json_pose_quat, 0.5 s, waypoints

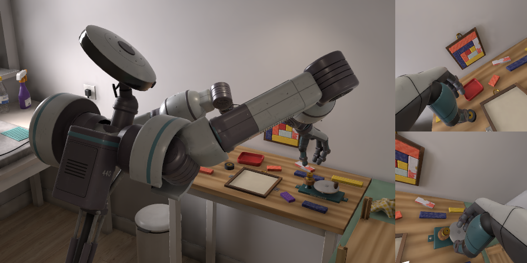R 761 -413 155, -1 0 -100, 81 -58 -1, 35, tips 22 29 153, 33 83 154, 9 85 154. L 795 -72 162, 0 0 -100, -100 0 0, 41, tips 22 -28 153, 33 -88 154, 9 -89 154. Base. Camera -929 -847 1015, 80 45 -40, 49 -87 1
{"right": {"position": [0.761, -0.413, 0.155], "rotation": [0.003, -0.890, -0.456, 0.003], "gripper": 0.035, "thumb": [0.022, 0.029, 0.153], "index": [0.033, 0.083, 0.154], "middle": [0.009, 0.085, 0.154]}, "left": {"position": [0.795, -0.072, 0.162], "rotation": [0.001, -0.707, 0.707, 0.000], "gripper": 0.041, "thumb": [0.022, -0.028, 0.153], "index": [0.033, -0.088, 0.154], "middle": [0.009, -0.089, 0.154]}, "base": [0.000, 0.000, 0.000]}

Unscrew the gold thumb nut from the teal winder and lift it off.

{"right": {"position": [0.788, -0.408, 0.118], "rotation": [0.001, -0.908, -0.419, -0.001], "gripper": 0.034, "thumb": [0.022, 0.031, 0.153], "index": [0.033, 0.084, 0.154]}, "left": {"position": [0.795, -0.073, 0.162], "rotation": [0.000, -0.707, 0.707, 0.000], "gripper": 0.044, "thumb": [0.022, -0.026, 0.154], "index": [0.034, -0.090, 0.155]}}
